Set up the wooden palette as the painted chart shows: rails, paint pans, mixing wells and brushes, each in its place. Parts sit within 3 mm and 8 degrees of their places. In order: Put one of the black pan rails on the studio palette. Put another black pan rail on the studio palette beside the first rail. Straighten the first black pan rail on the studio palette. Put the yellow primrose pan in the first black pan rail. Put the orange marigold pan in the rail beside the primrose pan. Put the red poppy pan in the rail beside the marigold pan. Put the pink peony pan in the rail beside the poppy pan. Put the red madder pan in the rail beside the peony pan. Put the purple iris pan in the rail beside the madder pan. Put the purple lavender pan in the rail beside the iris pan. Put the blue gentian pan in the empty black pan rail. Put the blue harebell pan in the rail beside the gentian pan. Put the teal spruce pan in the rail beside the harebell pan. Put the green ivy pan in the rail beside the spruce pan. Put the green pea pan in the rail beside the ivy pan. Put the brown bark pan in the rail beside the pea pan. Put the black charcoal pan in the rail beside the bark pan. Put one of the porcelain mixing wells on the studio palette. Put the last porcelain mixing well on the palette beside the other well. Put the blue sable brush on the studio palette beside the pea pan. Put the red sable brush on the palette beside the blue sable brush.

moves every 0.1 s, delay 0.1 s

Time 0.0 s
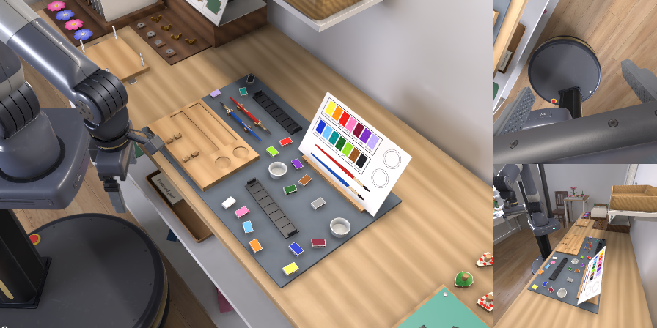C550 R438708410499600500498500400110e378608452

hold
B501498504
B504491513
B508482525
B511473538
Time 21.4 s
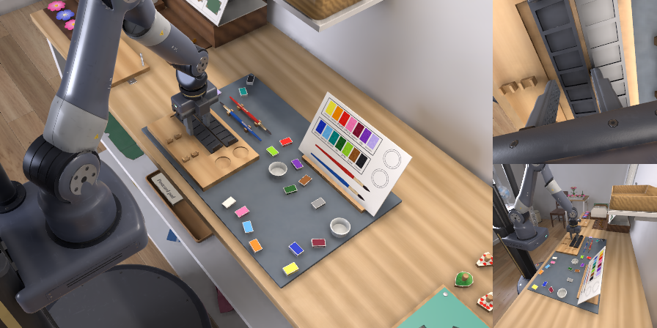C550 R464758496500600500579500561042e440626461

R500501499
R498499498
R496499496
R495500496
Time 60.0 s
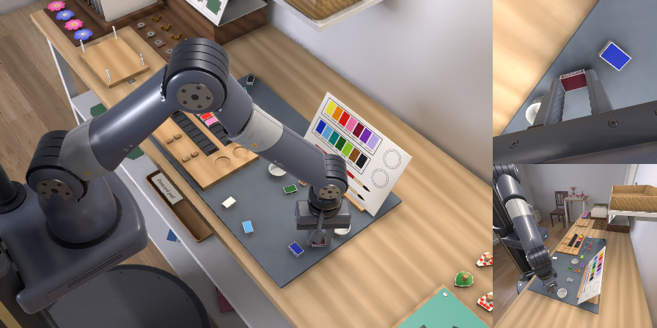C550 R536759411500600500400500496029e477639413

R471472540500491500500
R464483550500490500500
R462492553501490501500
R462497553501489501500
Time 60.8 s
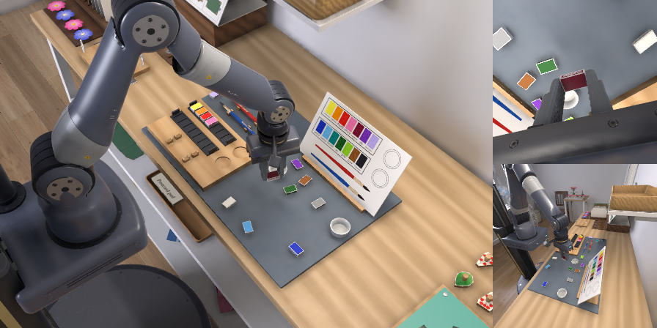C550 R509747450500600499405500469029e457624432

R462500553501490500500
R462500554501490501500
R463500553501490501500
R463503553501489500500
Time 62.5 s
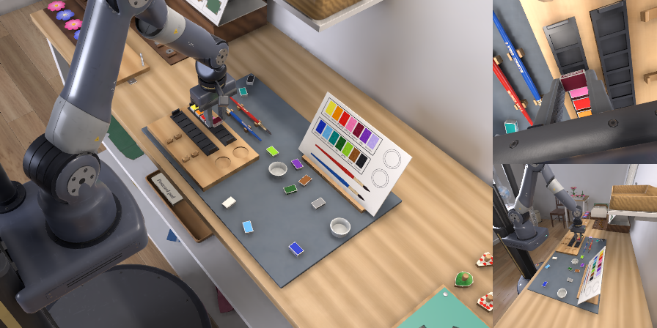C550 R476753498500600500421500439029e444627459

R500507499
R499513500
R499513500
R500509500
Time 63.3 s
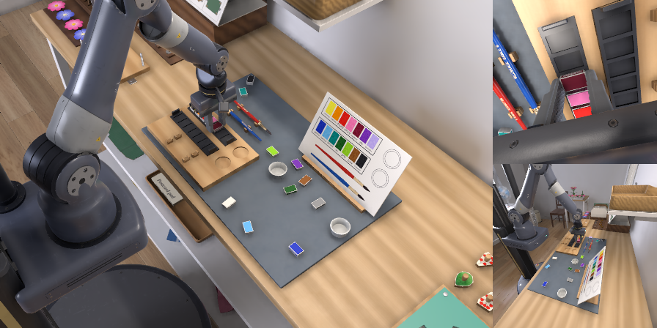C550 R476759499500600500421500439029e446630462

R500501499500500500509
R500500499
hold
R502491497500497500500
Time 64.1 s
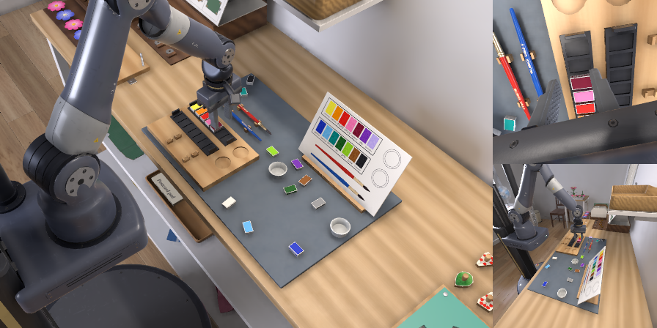C550 R482750495500600500434500425038e445626457

R551494469500463500500
R552497469500462499500
R552500469500462499500
R552502470499463499500
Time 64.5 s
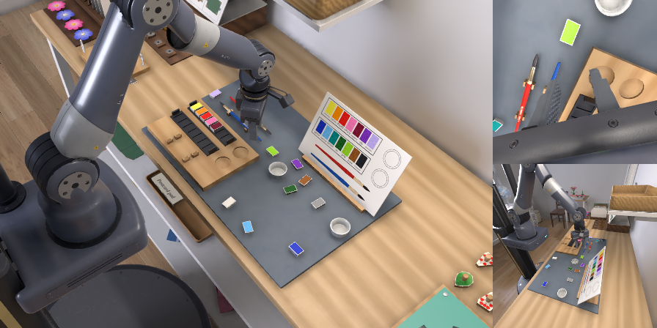C550 R505748482500600501484501401038e455628449

R551505470499463499500
R544510474500466499500
R531515481500473499500
R518514489500482499500
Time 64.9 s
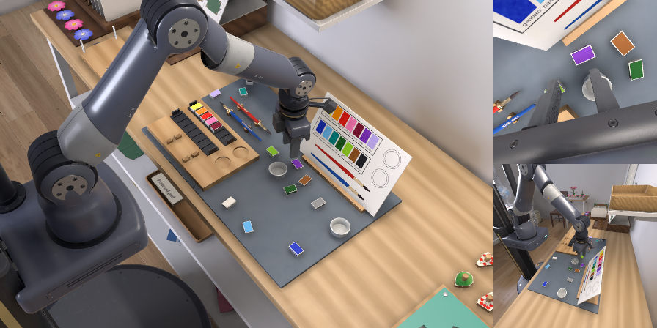C550 R526753469500600500539501408038e469637443

R507507496
hold
hold
hold
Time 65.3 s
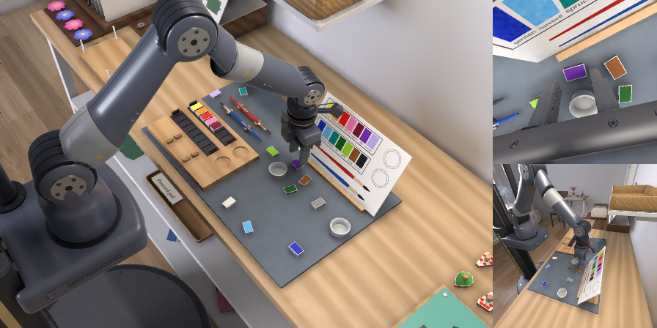C550 R528755468500600501545500411038e471639443

hold
hold
R498499500
hold
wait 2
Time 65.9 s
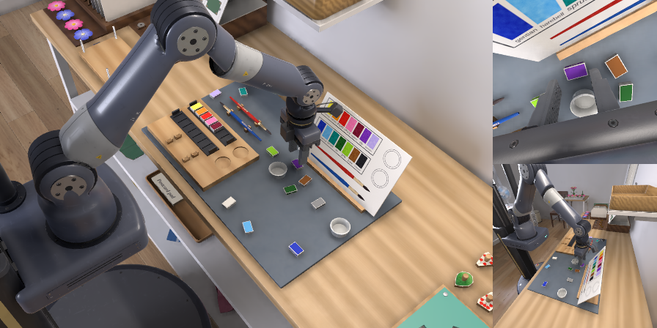C550 R528755468500600500545500411038e471638443

R499508499500499500500
R499517498
R499519499
R499515499
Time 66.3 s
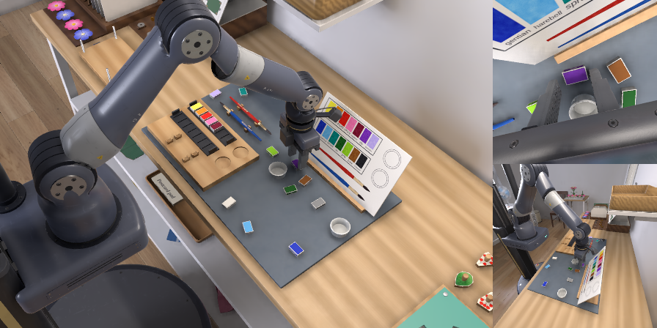C550 R528760468500600500546500411038e472640443

R499508499
R499502499500500500487
hold
hold
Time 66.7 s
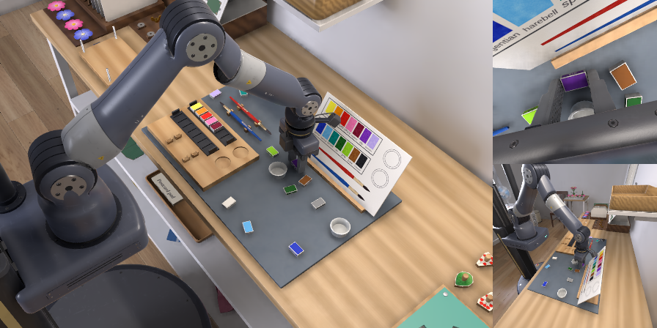C550 R528763468500600500546500411029e474642444

hold
R499496500500501500500
R496479502500507500494
R488463505500516500500
R469463515500529500500
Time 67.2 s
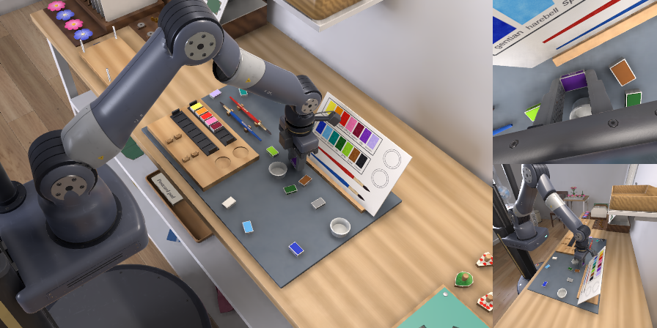C550 R527759468500600500542500409029e472640444

R451475525500540501500
R441486530500545501500
R439495531501546500500
R437501532501547500500
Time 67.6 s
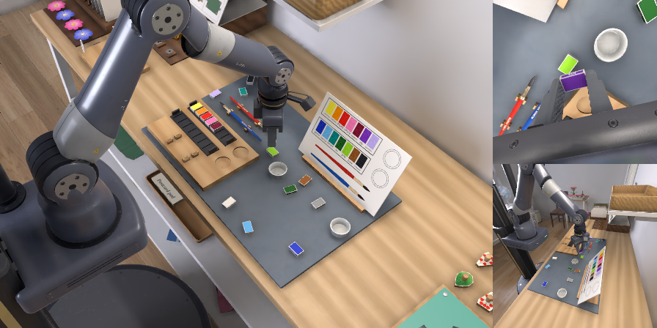C550 R509748478500600500489500401029e458629446

R440505530501545501500
R452512524501538501500
R466517517500530501500
R482512509500517501500
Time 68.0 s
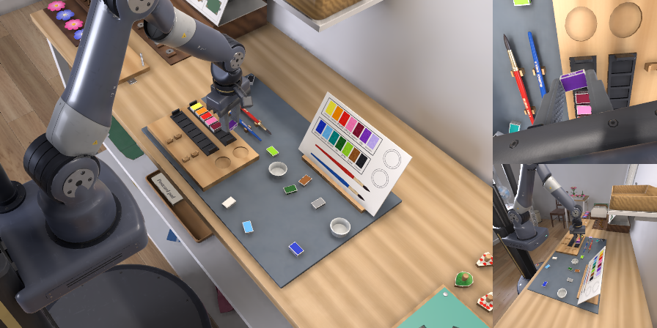C550 R482751492501600500427500432029e446626456

hold
R500500499501501500500
hold
hold
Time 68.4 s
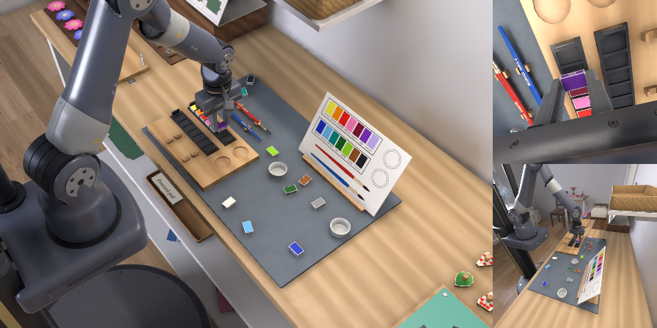C550 R479753494500600500421500439029e445626456

hold
hold
hold
R501500498
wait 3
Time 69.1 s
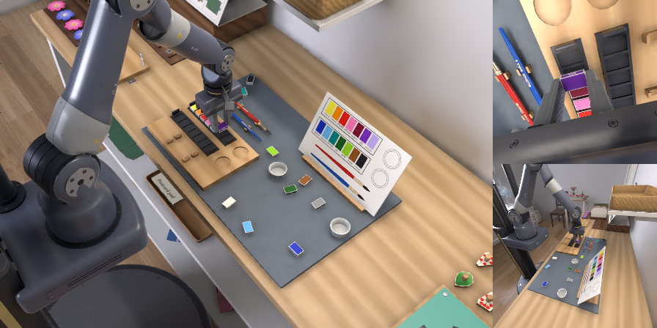C550 R480754493500600500420500439029e446626456

R499506500
R499513501
R499513501
R500509500
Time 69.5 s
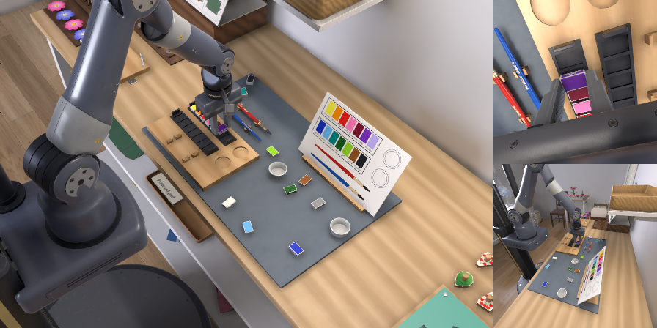C550 R480756494500600500420500439029e447628458

hold
hold
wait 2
R500501499500500500510
R500501499500500500509
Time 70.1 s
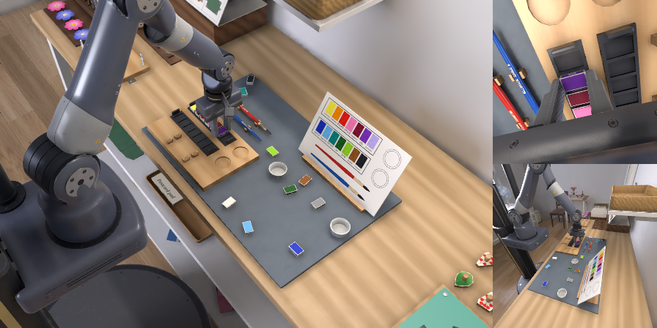C550 R480759494500600500420500439029e448629459

R500500499
hold
R499489500
R499472502
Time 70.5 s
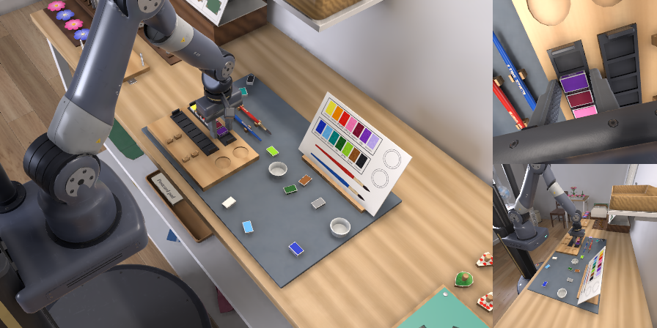C550 R480759494500600500420500439038e448629459

R497462514
R495462532
R493472549
R492486558
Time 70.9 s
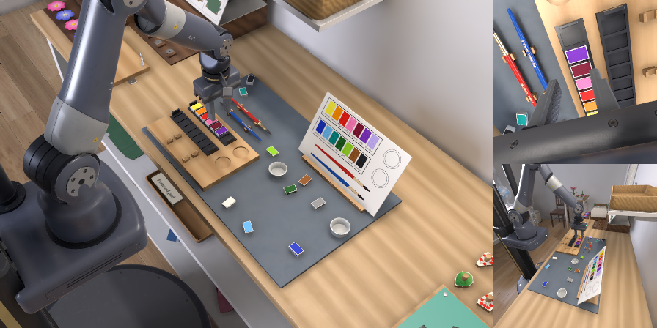C550 R479745501500600500420500439038e442624456

R491502560
R491515558
R493525546
R496531526
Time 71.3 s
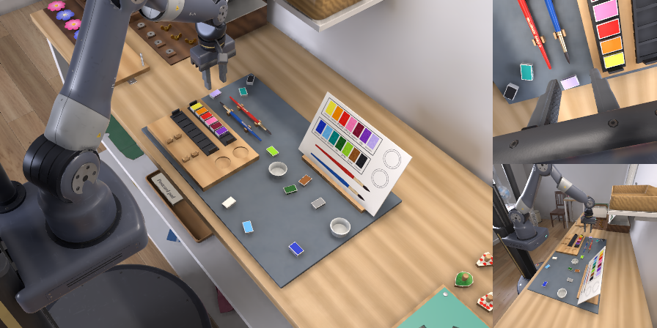C550 R475745527500600499420500439038e441633470

R499525510
R500512503
hold
R500499498
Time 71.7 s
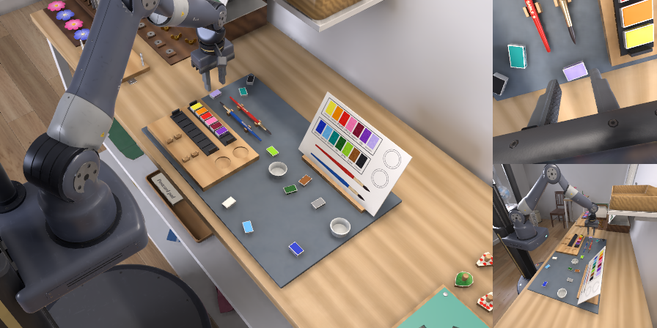C550 R474755535500600499420500439038e443642478

hold
hold
hold
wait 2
R499508499500495500500
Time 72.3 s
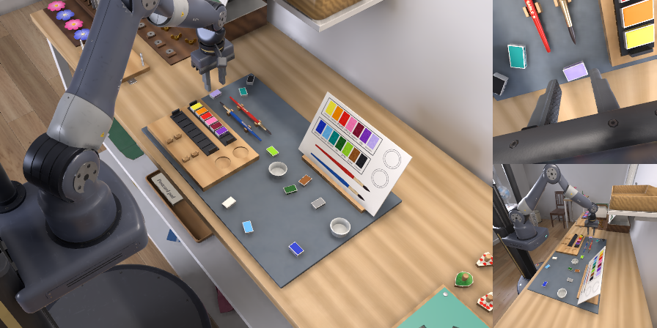C550 R474755535500600500420500439038e443641478

R499516499500491500500
R499518499500494500500
R499515499
R500508499
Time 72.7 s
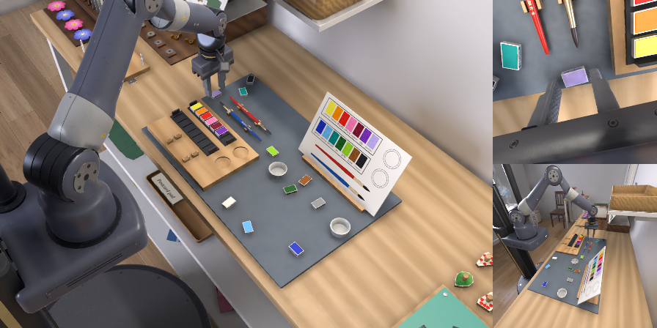C550 R474760535500600500426500433038e444644480

R500502499501500500487
hold
hold
hold
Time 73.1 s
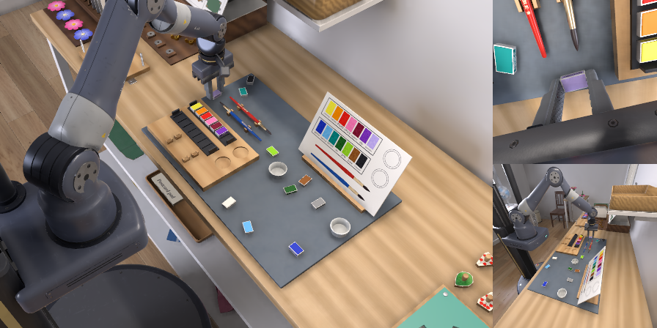C550 R474763535500600500426500433030e444646480

R500496498
R500482496500500500494
R502468491
R506466472500502500500
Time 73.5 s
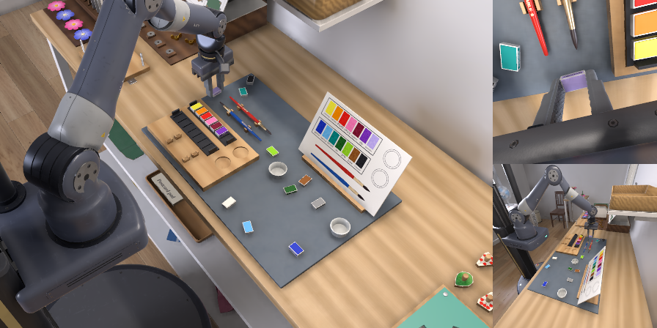C550 R474758534500600500426500433029e443644479

R510473453500503500500
R512484442500503500500
R512494439499503500500
R513501438499503500500
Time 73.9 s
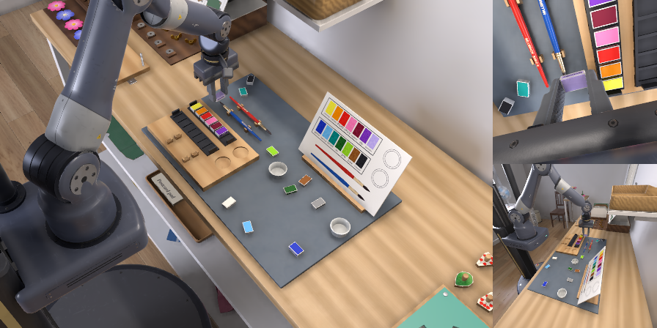C550 R478748514500600501423501436029e443631466

R512505441500503500500
R510510453
R507514468499501500500
R503510484499501500500
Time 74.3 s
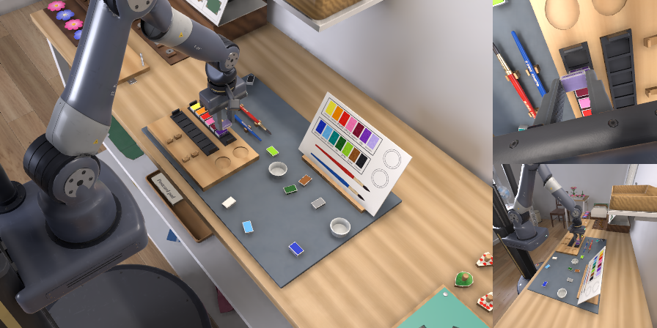C550 R483752491500600501421500439029e446625454

hold
R500499499
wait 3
R500500500
hold
hold
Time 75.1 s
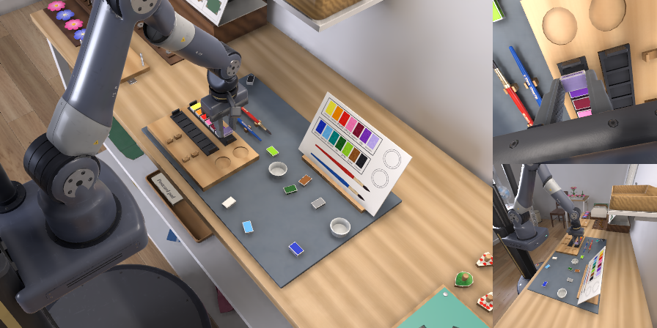C550 R483753489500600500421500439029e448626454

hold
R499507500
R498514501
R499513501
R500509500
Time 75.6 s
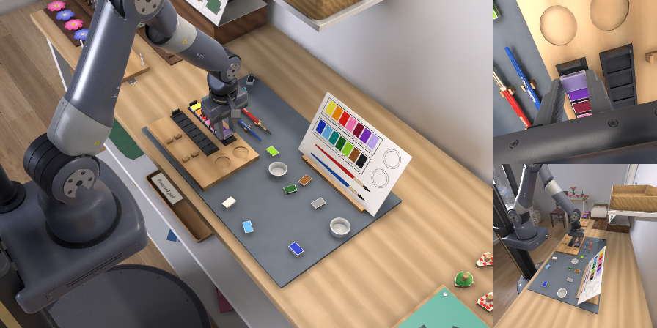C550 R483757489500600500421500439029e449628456

hold
R500504499
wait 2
R500500499
R499497499
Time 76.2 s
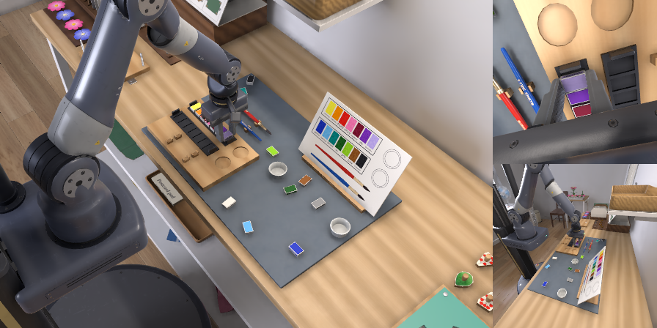C550 R483758489500600500421500439029e450629456

R499496499
R500498499
R500503499
R500506499
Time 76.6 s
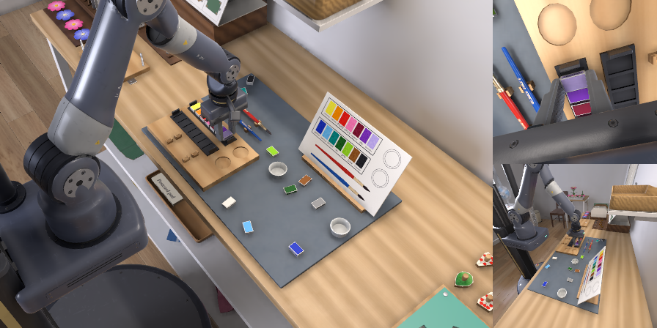C550 R483757489500600500421500439029e449628456

R500504499
hold
hold
R500501499500500500510
R500501499500500500509
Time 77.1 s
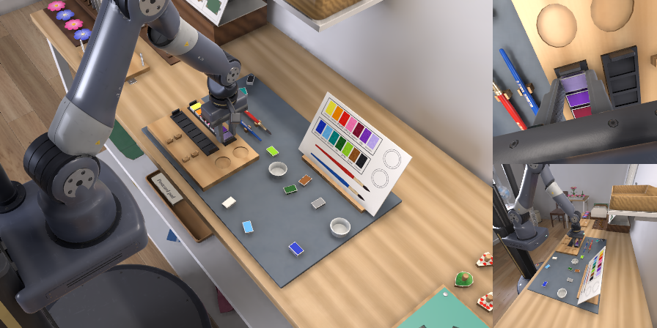C550 R483759489500600500421500439029e450629457

hold
hold
R501491496500497500500
R504476491500493500500
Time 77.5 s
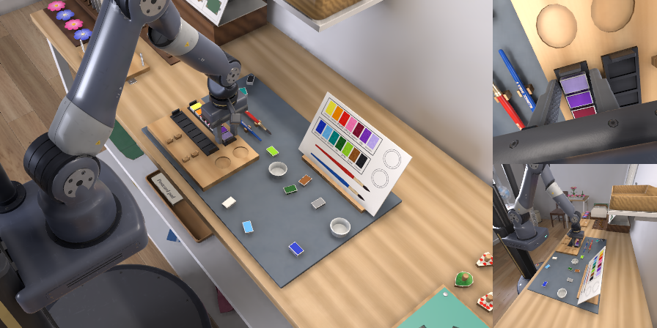C550 R483759489500600500421500439038e450629457

R511471477501486500500
R520479458500477500500
R526489445500472500500
R528495443500471499500
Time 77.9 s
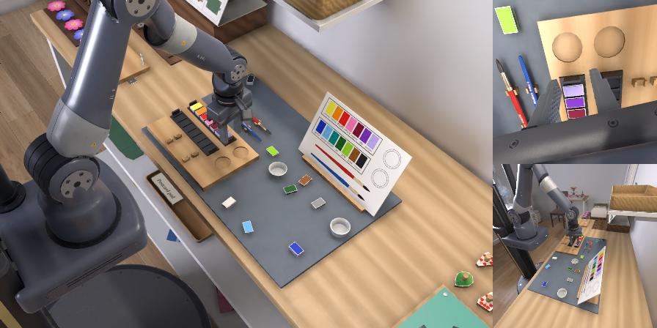C550 R488750479500600500436500423038e448623447

R528498442499470499500
R528499442499470499500
R528500442499470500500
R529500442499470500500
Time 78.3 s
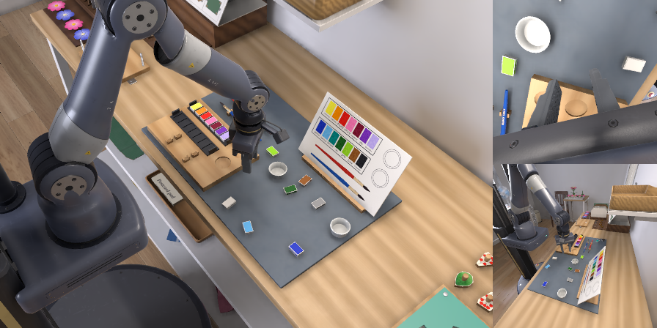C550 R500748454500600501475501403038e453621434

R529500442499470499500
R528500442499471499500
R528502442499471500500
R529506443499470500500
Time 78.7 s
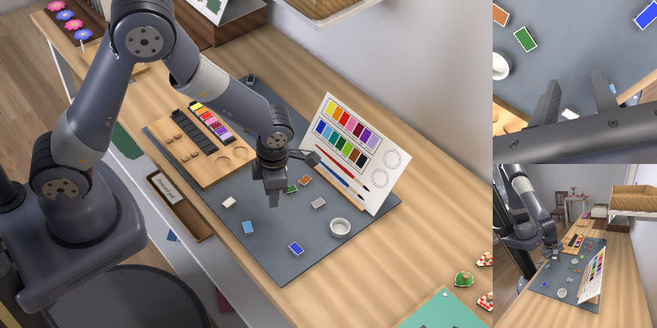C550 R514748426500600501525501403038e461625419

R525511451499473499500
R518516464499478499500
R511515478499485500500
R504508491
